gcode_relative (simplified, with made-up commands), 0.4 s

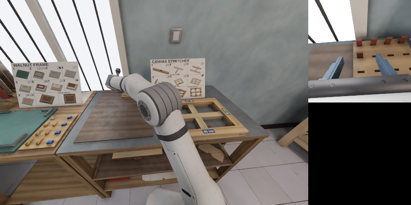R 638 517 89, 78 21 -59, 28 -96 2, 75. Base. Camera 9 166 461, 79 15 -60, 18 -98 0

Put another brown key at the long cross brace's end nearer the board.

G91 G1 X6.5 Y3.5 Z-8.2 A0.0 B-0.5 C-0.2 S75.2
